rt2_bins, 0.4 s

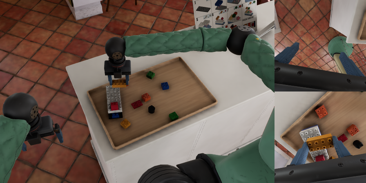R 696 240 109, -1 -1 -100, -22 -97 1, 62. L 406 560 230, 0 0 -100, 0 -100 0, 110. Base. Camera -48 360 1033, 58 -16 -80, -26 -97 1

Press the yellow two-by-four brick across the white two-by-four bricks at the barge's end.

0 129 149 127 128 127 148 134 128 128 128 128 128 128 0 128 128 128
